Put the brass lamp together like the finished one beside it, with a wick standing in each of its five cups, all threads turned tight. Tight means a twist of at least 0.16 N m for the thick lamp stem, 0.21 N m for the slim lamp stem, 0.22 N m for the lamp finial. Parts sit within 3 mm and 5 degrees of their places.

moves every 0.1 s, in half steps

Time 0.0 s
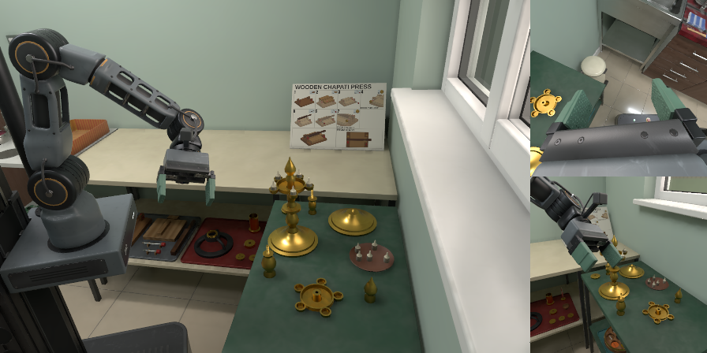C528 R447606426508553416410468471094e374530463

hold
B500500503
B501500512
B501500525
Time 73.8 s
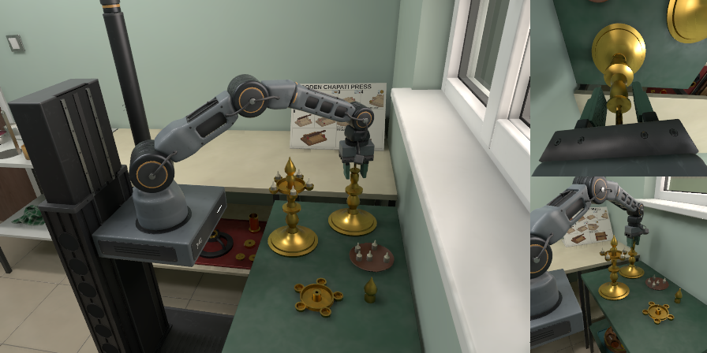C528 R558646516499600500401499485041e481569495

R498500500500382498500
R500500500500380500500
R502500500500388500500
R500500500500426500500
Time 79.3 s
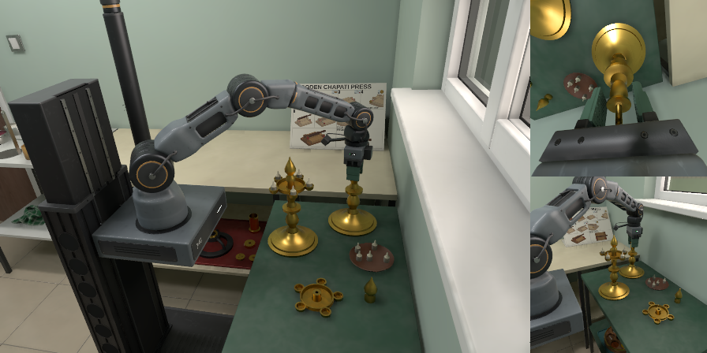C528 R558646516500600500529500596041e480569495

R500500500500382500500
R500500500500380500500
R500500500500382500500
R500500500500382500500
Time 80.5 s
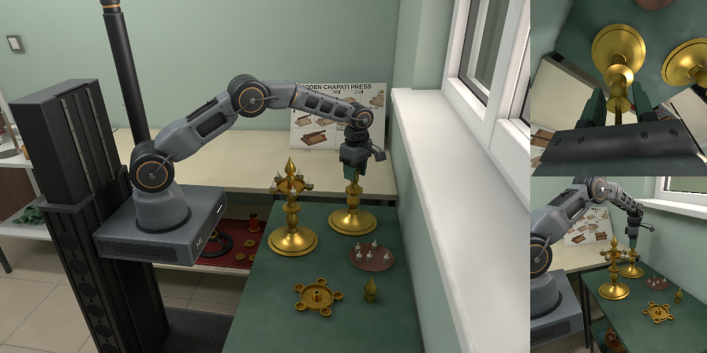C528 R558646516500600499433499426041e480569495

R500498500500446500500
R502500500500478500483
hold
hold
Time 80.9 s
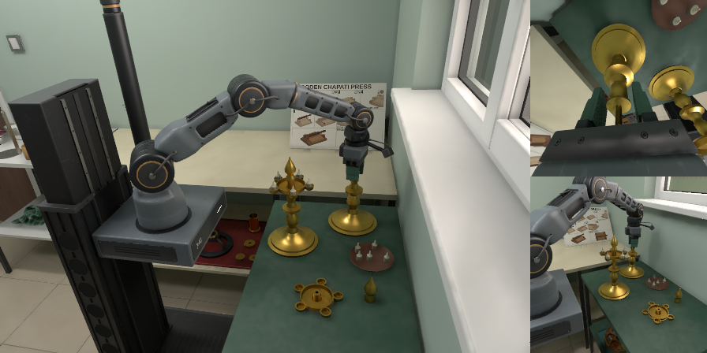C528 R558646516500600499454499411036e481569495

hold
hold
hold
R498500500500528500500
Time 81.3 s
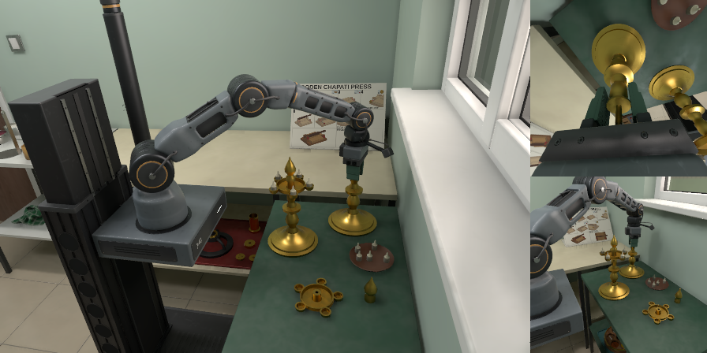C528 R558646516500600499451499413031e481569495

R498500500500574500490
R500500500500606500500
R500500500500618500500
R500500500500618500500
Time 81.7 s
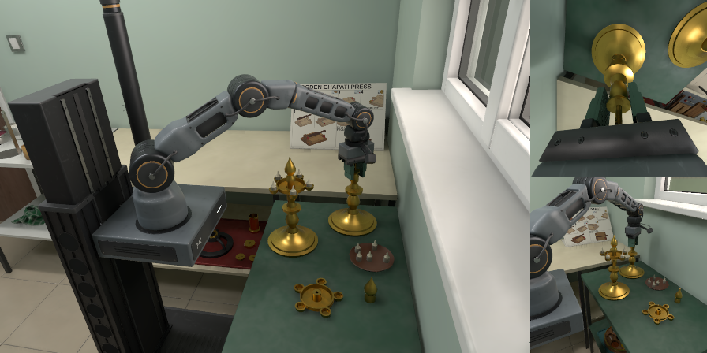C528 R558646516499600499404499473031e481569495

R500500500500618500500
R500500500500618498500
R500500500500620498500
R500500500500620500500
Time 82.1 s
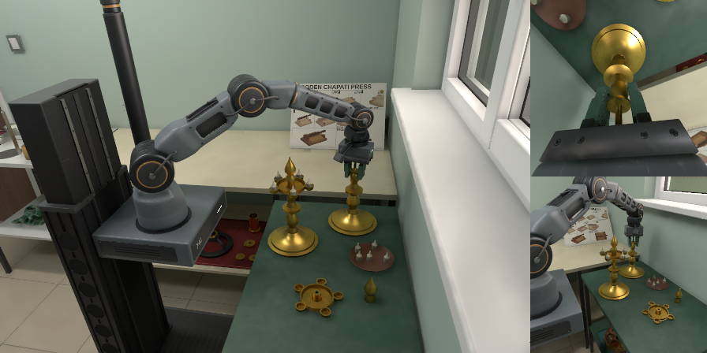C528 R558646516499600500419500559031e481569495

R500500500500618498500
R500500500500618498500
R500500500500620500500
R500500500500620500500
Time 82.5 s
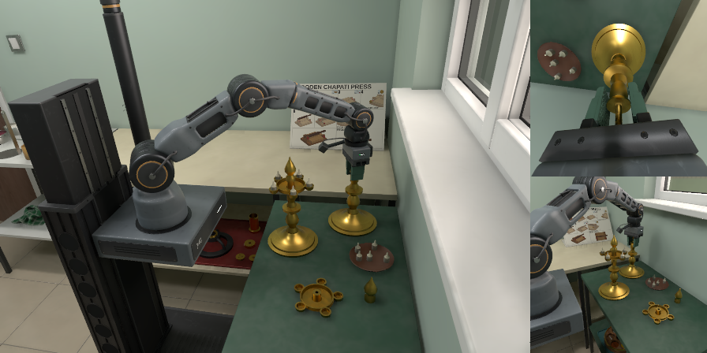C528 R558646516499600500496500600031e480569495

R500500500500618500500
R500500498500618500500
R500500498500618500500
R500500498500620500500
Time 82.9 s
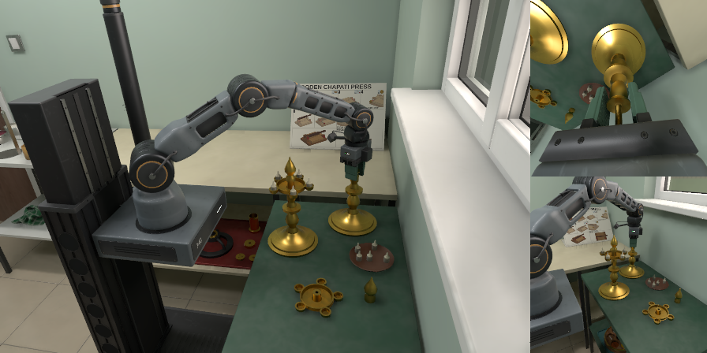C528 R558646516500600500575500566031e480569495

R500500498500620500500
R500500500500618500500
R500500500500618500500
R500500500500618500500
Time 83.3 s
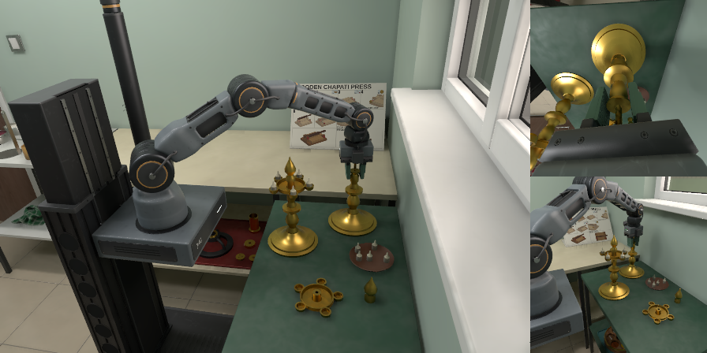C528 R558646516500600500598500482031e481569495

R500500498500618500500
R498500498500596500500
R498500498500556500500
R498500498500522500510
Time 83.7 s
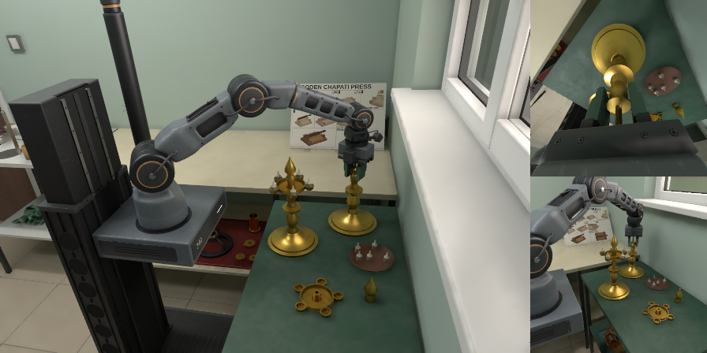C528 R558646516500600500573500432031e480569495

R498500500500506500500
hold
hold
hold
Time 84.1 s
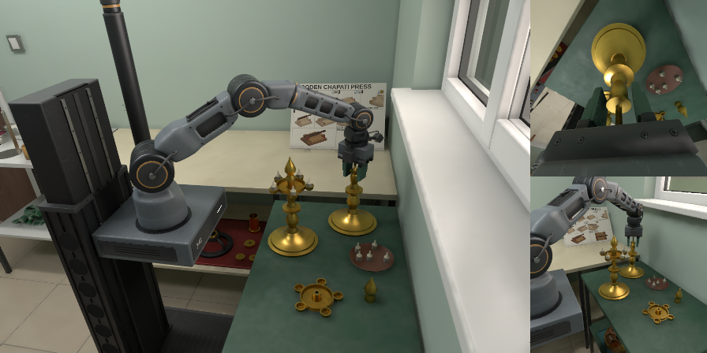C528 R558646516499600500571500430041e480569495

hold
R502498500500472500500
R502498500500426500500
R500500500500394500500
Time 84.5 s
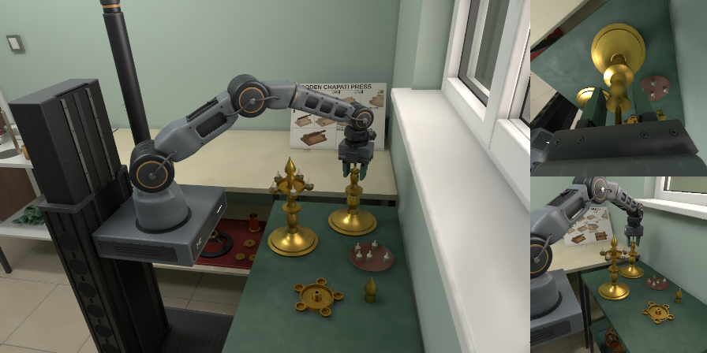C528 R558646516500600500592500460041e481569495

R498502500500382500500
R500500500500380500500
R500498500500382500500
R500500498500382500500
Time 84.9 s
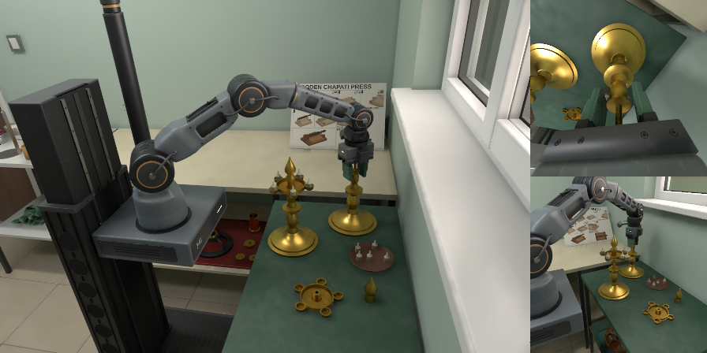C528 R558646516500600500588501547041e480569495

R500500498500382500500
R500500500500382500500
R500500500500382500500
R500500500500382500500
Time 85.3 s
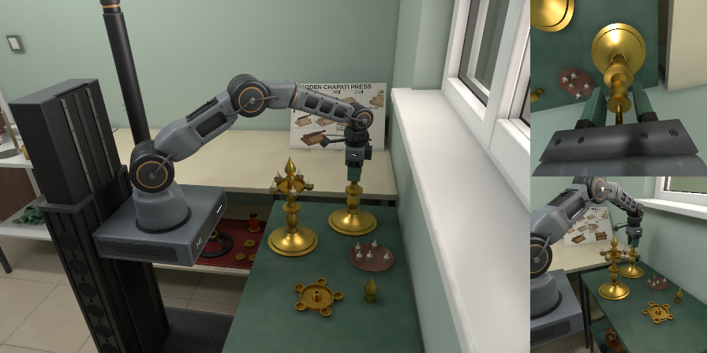C528 R558646516500600500519500598041e480569495

R500500500500380500500
R500500500500380500500
R500500500500382500500
R500500500500384500500
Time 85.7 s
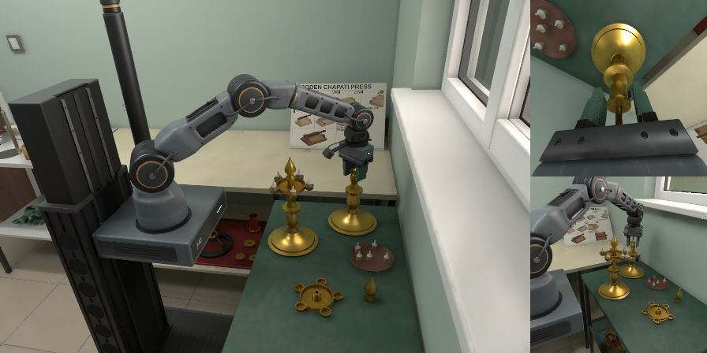C528 R558646516499600500435500576041e480569495

R500500500498382500500
R500500500498380500500
R500500500500380500500
R500500500500382500500
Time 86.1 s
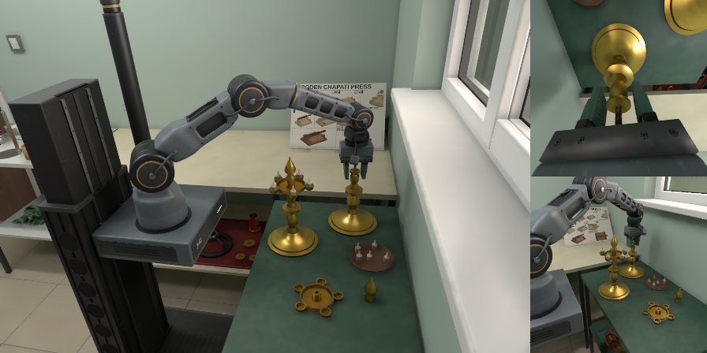C528 R558646516500600500400500507041e481569495

R500498500500382500500
R500498500500382500500
R500500500500382500500
R500500498500406500500
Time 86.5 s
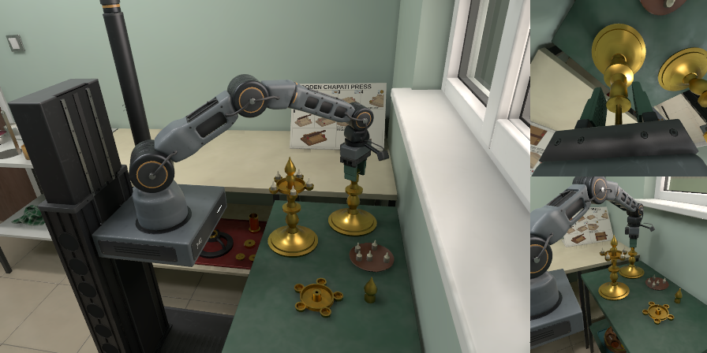C528 R558646516500600500439499421041e481569495

R500500500500446500500
R500500500500478500483
hold
hold
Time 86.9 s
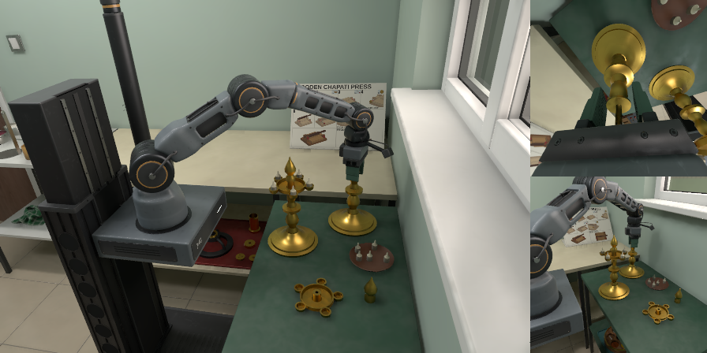C528 R558646516500600500453499412041e481569495

hold
hold
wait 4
R498500500500500500490
hold
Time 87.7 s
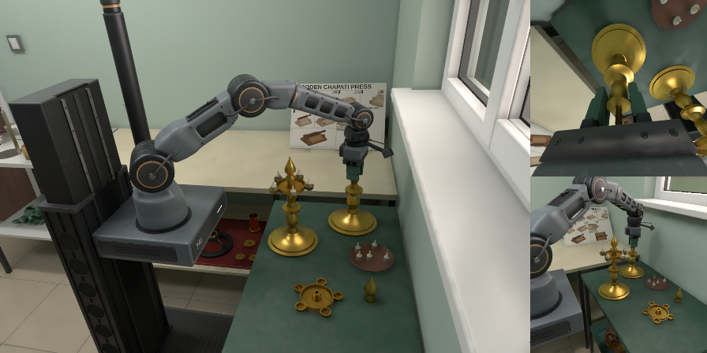C528 R558646516500600500453499412031e480569495

hold
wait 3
R500500500500550500500
R500500500500600500500
R498500500500616500500
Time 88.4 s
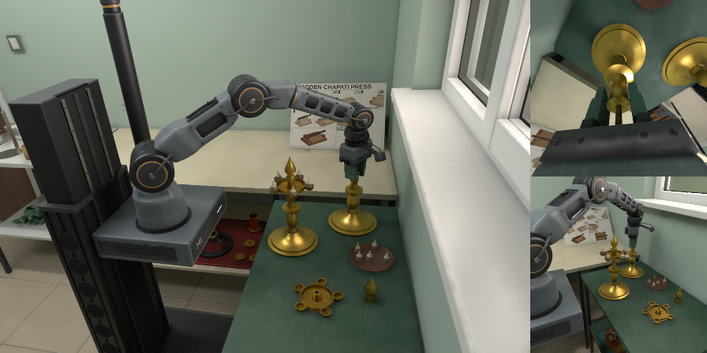C528 R558646516499600500424499435031e481569495

R500500500500616500500
R500500500500618500500
R500500500500620500500
R500500500500618500500
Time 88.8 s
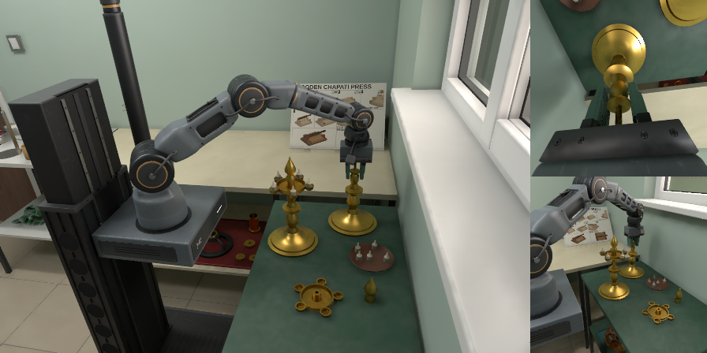C528 R558646516499600500402499518031e481569495

R500500500500618500500
R500500500500620500500
R500500500500618500500
R500500500500618500500
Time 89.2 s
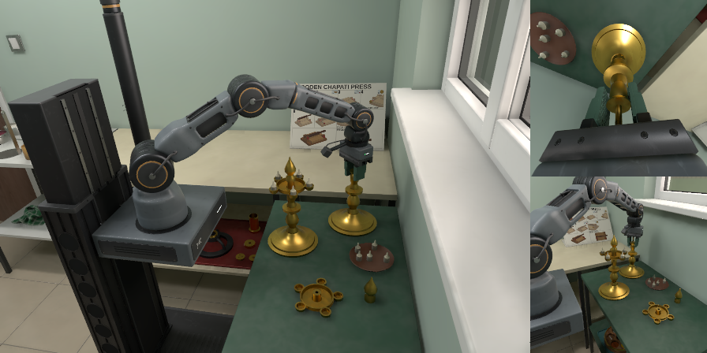C528 R558646516499600500463500593031e481569495

R500500500500618500500
R500500500500618500500
R500500500500618500500
R500500498500620500500
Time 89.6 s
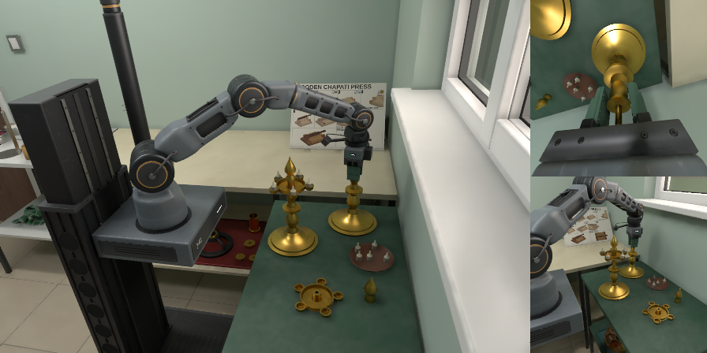C528 R558646516499600500549501587031e481569495

R500500498500620500500
R500500498500618500500
R500500498500618500500
R500500500500618500500
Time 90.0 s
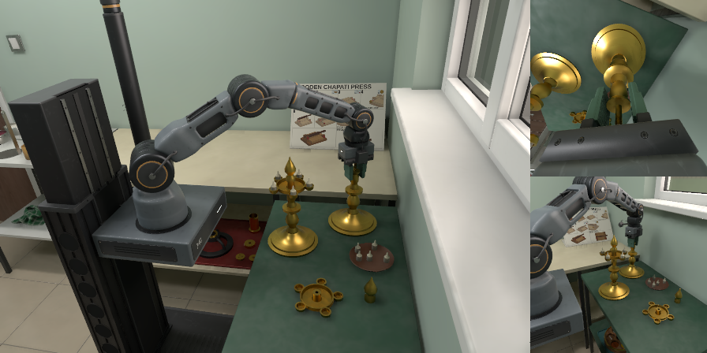C528 R558646516499600500599501516031e481569495

R500500500500620500500
R500500500500620500500
R500500498500610500500
R500500498500574500500
